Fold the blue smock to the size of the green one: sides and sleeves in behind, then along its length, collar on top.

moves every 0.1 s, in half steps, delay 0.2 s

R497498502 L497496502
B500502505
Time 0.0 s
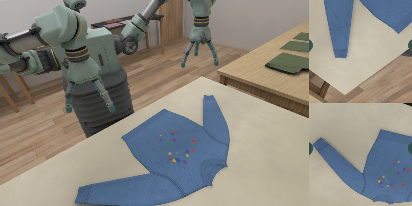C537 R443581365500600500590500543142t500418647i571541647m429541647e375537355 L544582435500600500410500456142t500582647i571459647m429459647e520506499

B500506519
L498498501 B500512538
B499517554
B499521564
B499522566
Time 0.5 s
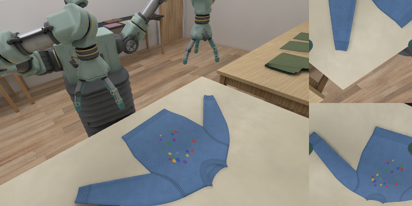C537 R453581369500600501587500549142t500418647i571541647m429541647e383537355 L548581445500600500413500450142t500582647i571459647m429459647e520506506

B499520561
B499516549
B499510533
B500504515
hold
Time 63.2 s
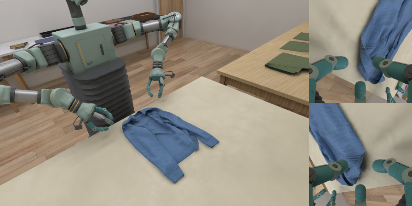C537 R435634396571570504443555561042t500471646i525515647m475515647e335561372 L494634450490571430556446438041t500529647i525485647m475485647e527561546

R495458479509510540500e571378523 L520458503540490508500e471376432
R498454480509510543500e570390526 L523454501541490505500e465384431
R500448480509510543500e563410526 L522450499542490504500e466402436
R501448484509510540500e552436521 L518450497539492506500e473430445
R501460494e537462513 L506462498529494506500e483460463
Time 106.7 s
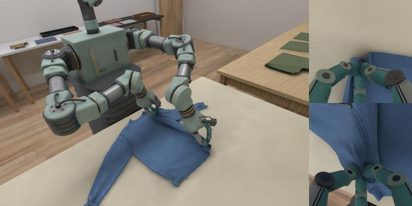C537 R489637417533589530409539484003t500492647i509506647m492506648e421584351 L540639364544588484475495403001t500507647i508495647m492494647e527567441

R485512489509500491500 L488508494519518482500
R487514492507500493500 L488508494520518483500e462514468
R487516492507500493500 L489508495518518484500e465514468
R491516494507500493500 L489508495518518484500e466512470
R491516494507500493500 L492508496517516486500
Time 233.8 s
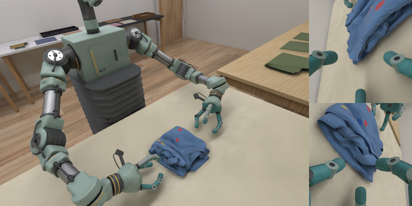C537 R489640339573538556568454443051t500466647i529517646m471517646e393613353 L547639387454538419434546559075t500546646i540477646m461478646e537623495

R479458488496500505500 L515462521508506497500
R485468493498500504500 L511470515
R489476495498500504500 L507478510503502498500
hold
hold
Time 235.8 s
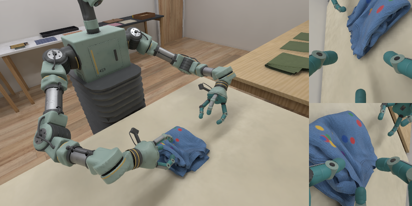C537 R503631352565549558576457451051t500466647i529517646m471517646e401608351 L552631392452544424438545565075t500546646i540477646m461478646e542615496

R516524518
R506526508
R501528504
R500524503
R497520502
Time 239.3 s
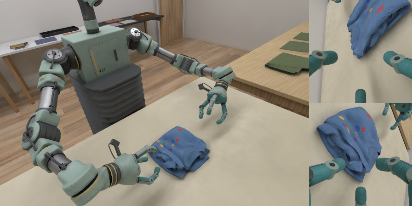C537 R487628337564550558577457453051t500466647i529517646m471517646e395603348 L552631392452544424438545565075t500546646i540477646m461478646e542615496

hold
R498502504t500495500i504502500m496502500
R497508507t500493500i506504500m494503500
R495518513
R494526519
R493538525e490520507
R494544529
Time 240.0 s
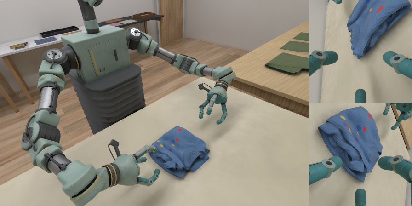C537 R487629338564550558577457453062t500460647i534520646m467520646e395604349 L552631392452544424438545565075t500546646i540477646m461478646e542615496

R496550532
R497548534
R502546533
R505540531
R511530529
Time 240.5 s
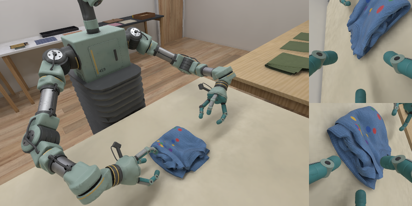C537 R486638343564550558577457453065t500459647i535520646m465520646e391609350 L552631392452544424438545565075t500546646i540477646m461478646e542615496

R514518527
R516510526
R518502524
R519498523
R521498522
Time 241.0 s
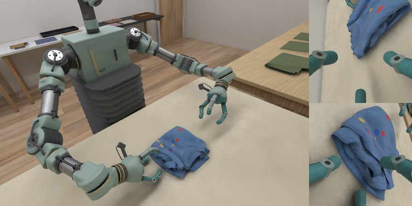C537 R488644348564550558577457453065t500459647i535521646m465520646e391613352 L552631392452544424438545565075t500546646i540477646m461478646e542615496

R520498520
R518498519
R513496515
hold
R498496501
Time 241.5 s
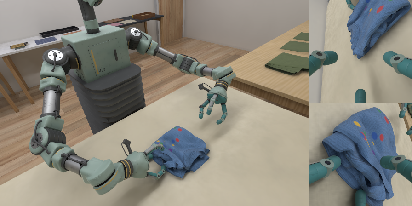C537 R493644352564550558577457453065t500459647i535521646m465520646e394614353 L552631392452544424438545565075t500546646i540477646m461478646e542615496

R491496494
R482496486
R475496479
R470494475
R467492472
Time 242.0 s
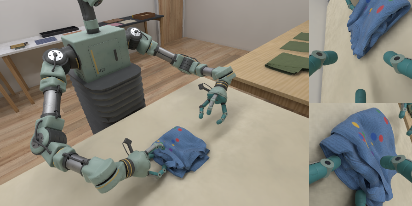C537 R493644352564550558577457453065t500459647i535521646m465520646e394614353 L552631392452544424438545565075t500546646i540477646m461478646e542615496

R466480470
R465468466
R468454466
R471446469
R476442473
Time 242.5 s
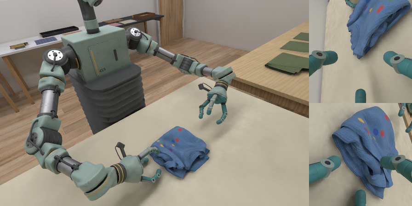C537 R487642346564550558577457453065t500459647i535521646m465520646e390612352 L552631392452544424438545565075t500546646i540477646m461478646e542615496

R481444477
R487450482
R491458487
R494468492
R495478496
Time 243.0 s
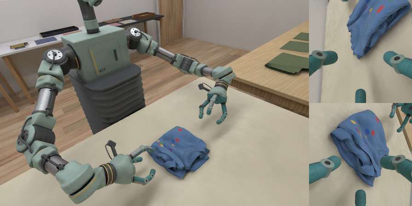C537 R483633341564550558577457453065t500459647i535521646m465520646e388606349 L552631392452544424438545565075t500546646i540477646m461478646e542615496

R497486500
R497492500
hold
hold
hold
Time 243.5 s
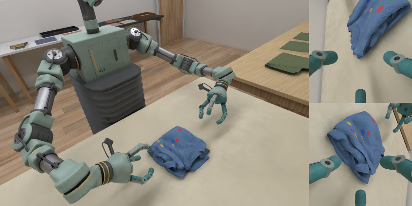C537 R482629339564550558577457453065t500459647i535521646m465520646e388604348 L552631392452544424438545565075t500546646i540477646m461478646e542615496

R497496502t500496500i504502500m496502500 L498496504t500504500i504498500m496497500
R496492501t500487500i511506500m488506500 L499492506t500513500i511493500m489493500
R490488500t500479500i518510500m482510500 L499488513502500499500t500520500i518490500m482489500
R487482499498502501500t500477500i522513500m477513500 L500482517t500526500i522487500m478487500
R480476497498504501500t500473499i522513500m478513500 L502474523503502498500t500524500i522487500m477487500
R477472495t500481501i520511500m480512500 L503468528m485492500
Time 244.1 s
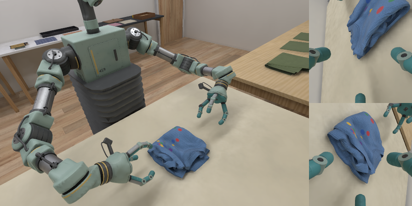C537 R481628339564550558577457453094t500444647i547527647m453527647e388604348 L552630393452544424438545565105t500561647i552470647m448470647e542615496

R474468494498504501500i513507500 L502464530503500498500t500507500m492496499
R472466495498506501500t500495501 L502464533503500498500t500503500
R472464495t500495499 L502462533503500498500
R472464495498506501500 L502462533503500498500
R472464495t500499499 L501462532503500498500
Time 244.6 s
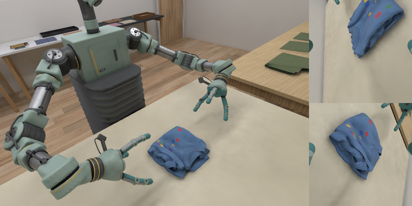C537 R477623338565551556576457451142t500420648i571541647m429541647e383601347 L552625398452546425439544566142t500582647i571459647m429459647e544612501

R472466498498506501500 L501462532503500498500
R472466498 L499462533503500498500
R472466498498506501500 L499462533503500498500
R472464498 L499462533
R472464498501506502500 L499462533503500498500
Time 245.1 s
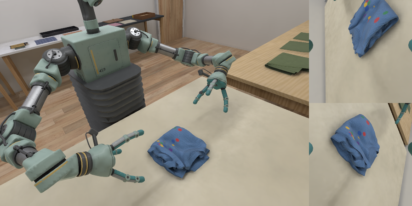C537 R472617337567552553574457449142t500418647i571541647m429541647e376598346 L553618404453549426440544567142t500583647i571459647m429459646e546608507

R473464500501506502500 L498462531
R473466500500506500500 L498462531
R474466501500506500500 L495462531502502499500
R474466501500506500500 L496462532
R472464503500506500500 L496460532502500499500
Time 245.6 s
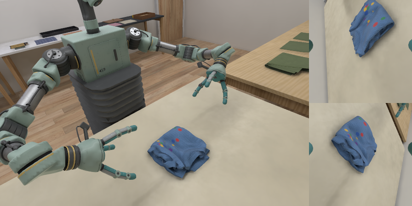C537 R467610336568553550573458446142t500418647i571541647m429541647e370595346 L553612410454551427440543568142t500583647i571459647m429459646e548603512

R472464503500506500500 L495460531502500499500
R474464504500506500500 L495460531
R474464504 L492462530502500499500
R476468505500504500500 L495466528
R479472505500504500500 L495470523502500499500
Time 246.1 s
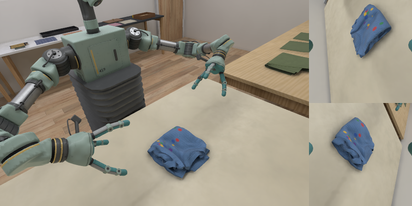C537 R462604336570553547570458443142t500418647i571541647m429541647e364592346 L552605416454552428441543568142t500583647i571459647m429459646e549599517

R484480504 L496478518
R491486504 L497484512
R494490502
L498494504
hold
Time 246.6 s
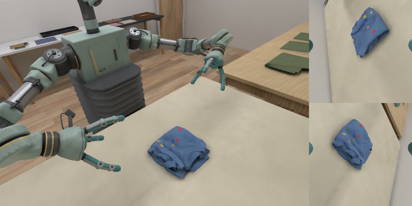C537 R459600337571553546569458441142t500418647i571541647m429541647e360590346 L552600420454553428441543569142t500583647i571459647m429459646e549596520

hold
R497498502
hold
hold
hold
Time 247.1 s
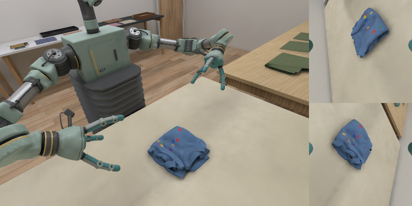C537 R459600337571553546569458441142t500418647i571541647m429541647e360589346 L552600420454553428441543569142t500583647i571459647m429459646e550595521

hold
hold
hold
hold
hold
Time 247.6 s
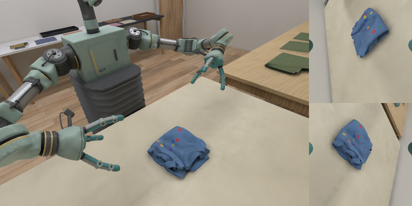C537 R459600337571553546569458441142t500418647i571541647m429541647e360589346 L552600420454553428441543569142t500583647i571459647m429459646e549595521

done
